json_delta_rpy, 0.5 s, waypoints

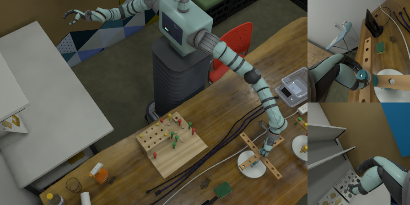R 524 -426 580, 97 -4 -22, -1 -99 15, 42, tips 13 12 104, 18 67 105, 3 67 105. L 43 811 248, 0 0 -100, -81 -59 1, 29, tips 13 -19 105, 18 -60 105, 3 -60 106. Base. Camera 849 931 1809, -28 -41 -87, -80 60 -3

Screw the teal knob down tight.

{"right": {"position": {"x": -0.8, "y": -0.7, "z": 0.1}, "grip": 0.53, "index": {"index_x": 0.0, "index_y": -0.2, "index_z": 0.0}, "middle": {"middle_x": 0.0, "middle_y": -0.2, "middle_z": 0.0}}, "left": {"position": {"x": 0.2, "y": -0.8, "z": -0.9}, "rotation": {"roll": -0.1, "pitch": -0.1, "yaw": 53.3}, "grip": 0.48, "thumb": {"thumb_x": 0.0, "thumb_y": 5.0, "thumb_z": 0.0}, "index": {"index_x": 0.0, "index_y": -5.0, "index_z": 0.0}, "middle": {"middle_x": 0.0, "middle_y": -5.0, "middle_z": 0.0}}, "base": {"forward": 0.1, "left": 0.1, "turn_left": 0.0}}
